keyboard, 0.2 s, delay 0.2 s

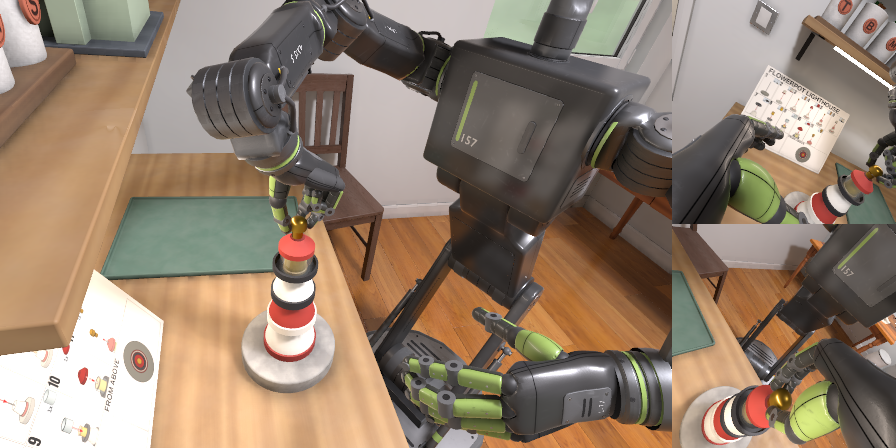R -15 325 439, -2 100 1, 71 1 70, 18, tips 17 29 124, 25 60 126, 7 64 125, -10 42 56, -22 42 51. L 159 319 248, -59 38 71, 77 0 64, 96, tips 15 12 123, 21 -106 124, 4 -106 125, -13 -107 122, -28 -104 102. Base. Camera 625, 7 59 80, 99 -12 0

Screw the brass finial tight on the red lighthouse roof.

R> e22 x15 thumb 0 -2 1 index 0 1 0 middle 0 1 0 ring 0 1 0 L> d1
